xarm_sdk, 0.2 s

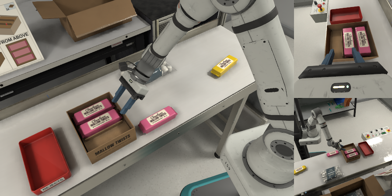R 465 -347 142, 69 20 -70, 27 -96 -1, 58. Base. Camera 485 198 784, -15 -64 -75, -96 28 -5
arm.set_servo_cartesian([465.3, -347.0, 141.9, -179.2, -46.0, 15.4])
arm.set_gripper_position(444)
base.move(0.0, 0.0, 0.0)

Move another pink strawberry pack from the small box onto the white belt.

arm.set_servo_cartesian([517.5, -355.8, 140.0, -179.3, -50.5, 15.5])
